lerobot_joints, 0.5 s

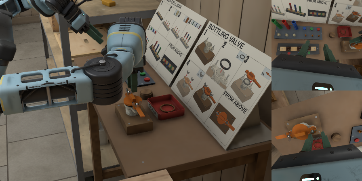R joints 117 10 -83 76 -92 97 -115, 555 -21 107, 0 -1 -100, 0 100 -1, 29. L joints 123 64 -81 133 65 -76 -120, 506 235 201, 67 -14 -73, -20 -98 0, 48. Torso joints 399. Base. Camera 226 -1070 691, 27 83 -48, 95 -32 -2
{"right_j1.pos": 116.9, "right_j2.pos": 10.4, "right_j3.pos": -83.2, "right_j4.pos": 75.6, "right_j5.pos": -92.5, "right_j6.pos": 96.9, "right_j7.pos": -114.9, "right_grip.pos": 27, "left_j1.pos": 123.1, "left_j2.pos": 64.0, "left_j3.pos": -81.2, "left_j4.pos": 133.0, "left_j5.pos": 64.7, "left_j6.pos": -75.8, "left_j7.pos": -119.6, "left_grip.pos": 44, "t1.pos": 399.4, "forward.pos": 0.0, "left.pos": 0.0, "turn_left.pos": 0.0}

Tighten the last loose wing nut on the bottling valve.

{"right_j1.pos": 116.1, "right_j2.pos": 13.6, "right_j3.pos": -83.2, "right_j4.pos": 81.7, "right_j5.pos": -92.5, "right_j6.pos": 96.7, "right_j7.pos": -112.0, "right_grip.pos": 21, "left_j1.pos": 123.1, "left_j2.pos": 63.9, "left_j3.pos": -81.2, "left_j4.pos": 133.0, "left_j5.pos": 64.7, "left_j6.pos": -75.8, "left_j7.pos": -119.6, "left_grip.pos": 43, "t1.pos": 399.4, "forward.pos": 0.0, "left.pos": 0.0, "turn_left.pos": 0.0}
